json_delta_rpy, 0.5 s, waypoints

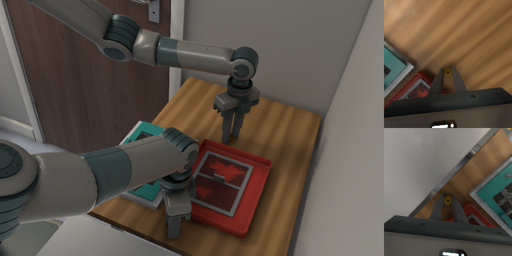R 626 60 770, 0 0 -100, -48 88 0, 25. L 694 419 770, 0 0 -100, 67 74 0, 25. Base. Camera 761 -407 1515, -17 73 -66, 96 27 6

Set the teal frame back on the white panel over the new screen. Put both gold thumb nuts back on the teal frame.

{"right": {"position": {"x": -6.4, "y": 3.8, "z": 45.1}, "rotation": {"roll": 0.0, "pitch": -0.2, "yaw": 0.5}, "grip": 0.12}, "left": {"position": {"x": -5.5, "y": -1.5, "z": 42.4}, "grip": 0.13}, "base": {"forward": 0.0, "left": -0.1, "turn_left": 0.0}}
